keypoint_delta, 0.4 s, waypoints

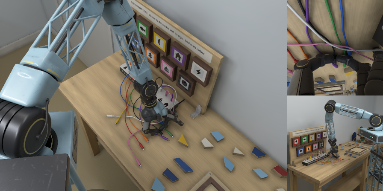R 77 1150 647, 25 94 -25, 86 -9 50, 4, tips 0 -15 157, 30 115 165, 0 13 160, -30 109 169. Base. Camera 1156, 0 80 60, 100 0 0

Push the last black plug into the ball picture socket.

R500483500503500501496501497t500508496i500490506m500486492r500488506 B500500500
